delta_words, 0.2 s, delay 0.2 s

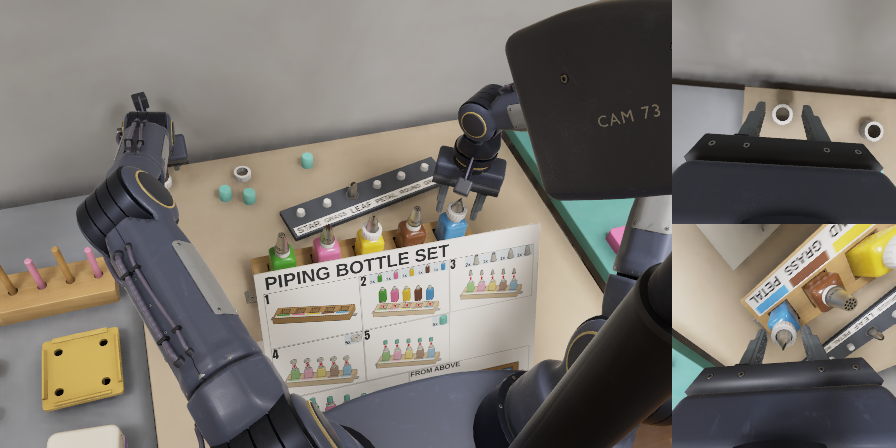R 263 833 715, 1 100 0, -96 0 27, 50. L -299 905 857, -15 87 48, 96 0 28, 52. Base. Camera 951, 4 78 63, 100 -5 0

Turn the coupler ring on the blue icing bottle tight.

R down 1 ccw 1 close 50 L right 0 B500500500
